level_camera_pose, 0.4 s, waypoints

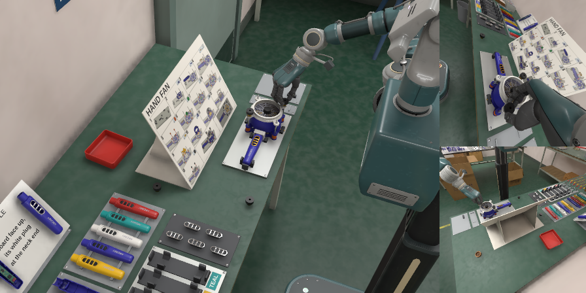R 275 1105 1300, 5 100 1, -88 4 -48, 17, tips 15 30 125, 24 63 126, 7 61 126, -10 43 56, -22 42 51. Base. Camera 1963, 4 72 69, 100 -5 0
R569776575505600501412504452017t500500500i500500500m500500500r500500500l500500500 B500500500

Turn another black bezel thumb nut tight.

R569776575504600501400504500002t501515495i499493498m500493497r500499500l501500500
